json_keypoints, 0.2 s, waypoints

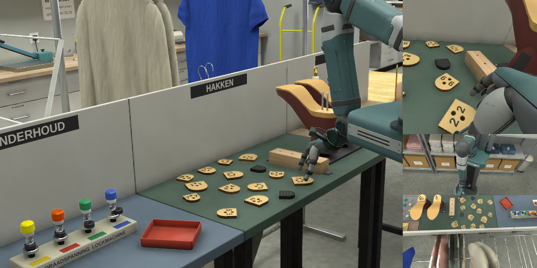R 461 101 837, 16 41 -90, 94 -35 0, 52, tips 15 1 125, 15 93 125, 6 43 75. Base. Camera -924 1005 1440, 89 -36 -28, -39 -92 -4
{"arm": {"points": [441.9, 51.8, 944.6, 426.8, 114.0, 836.9, 494.3, 88.5, 836.9], "thumb": [15.4, 0.9, 124.6], "index": [15.1, 92.9, 125.3], "middle": [6.2, 43.1, 74.6]}, "base": [0.0, 0.0, 0.000]}

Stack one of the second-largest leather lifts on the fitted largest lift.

{"arm": {"points": [442.0, 51.9, 938.5, 426.5, 114.1, 830.8, 494.6, 88.6, 830.8], "thumb": [15.5, 0.3, 124.6], "index": [15.2, 93.6, 125.2], "middle": [6.1, 43.6, 75.1]}}
